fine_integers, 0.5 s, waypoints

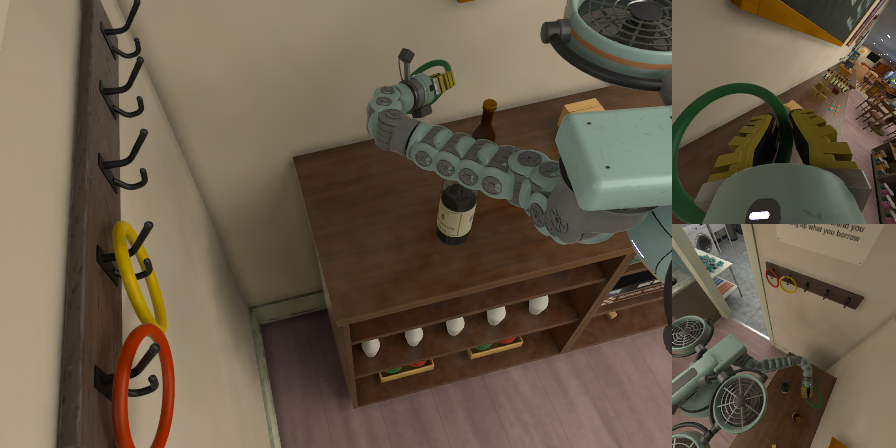R 389 -504 395, -76 -61 -22, -61 55 57, 11. Camera 617 496 1262, 3 -58 -81, -100 4 -7
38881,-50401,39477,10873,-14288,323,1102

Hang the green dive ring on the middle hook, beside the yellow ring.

44444,-52064,40570,9751,-11288,5450,545
